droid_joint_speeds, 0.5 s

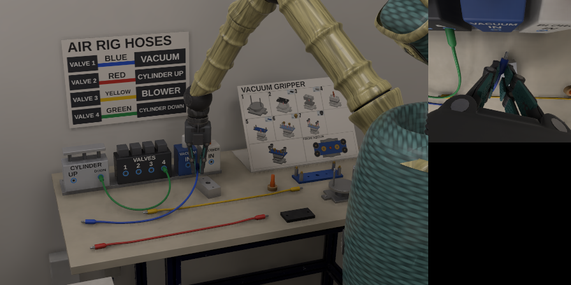R joints 141 19 -26 103 4 -33 41, 651 -579 930, 1 -1 -100, -97 -26 -1, 12. Torso joints 631. Camera 243 1122 1745, 19 -90 -39, -98 -21 0

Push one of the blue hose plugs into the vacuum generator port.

[-0.06, 0.11, 0.08, -0.10, -0.18, -0.06, -0.33, 1.00, 0.000]
